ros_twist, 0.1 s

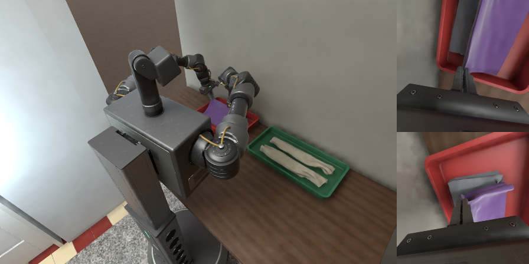R 652 31 931, 23 -3 -97, -96 13 -23, 2. L 683 251 932, 22 -13 -97, -96 13 -23, 4. Base. Camera -264 -495 1755, 52 51 -68, 63 -77 -9

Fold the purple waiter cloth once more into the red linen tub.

right_twist: {linear: {x: 0.034, y: -0.003, z: -0.043}, angular: {x: 0.00, y: -0.10, z: -0.02}}
right_gripper: {position: 0.000}
left_twist: {linear: {x: 0.031, y: -0.004, z: -0.049}, angular: {x: -0.03, y: -0.07, z: -0.01}}
left_gripper: {position: 0.000}
cmd_vel: {linear: {x: 0.000, y: 0.000}, angular: {z: 0.00}}
